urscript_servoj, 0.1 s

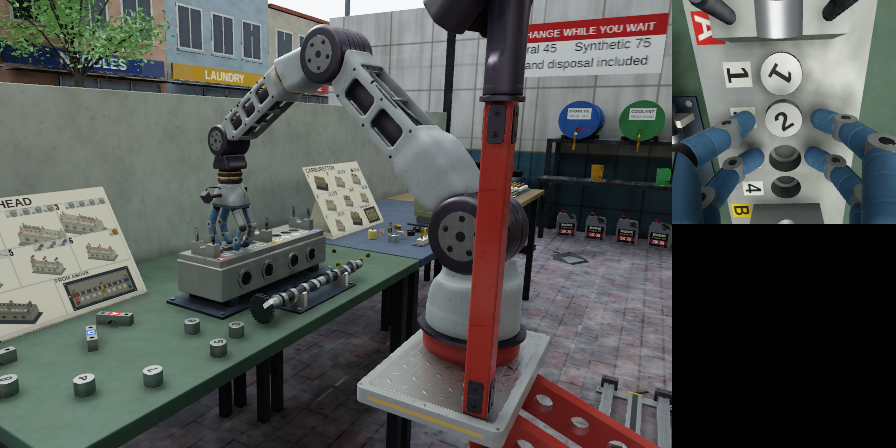R joints 9 42 81 0 58 -8, 930 -97 141, -1 0 -100, 100 0 -1, 46, tips 18 -31 146, 18 30 147, -18 26 146, -18 -26 146. Torso joints 391. Base. Camera 63 796 441, 52 -83 -20, -85 -53 2
servoj([0.1500, 0.7263, 1.4139, -0.0024, 1.0071, -0.1441])
rq_move(163)
set_thumb([0.018, -0.031, 0.146])
set_index([0.018, 0.030, 0.147])
set_middle([-0.018, 0.026, 0.146])
set_ring([-0.018, -0.026, 0.146])
set_torso([0.391])
set_base([0.000, 0.000, 0.0000])

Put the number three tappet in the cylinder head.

servoj([0.1496, 0.7076, 1.4104, -0.0023, 1.0290, -0.1438])
rq_move(166)
set_middle([-0.018, 0.029, 0.146])
set_ring([-0.018, -0.029, 0.146])
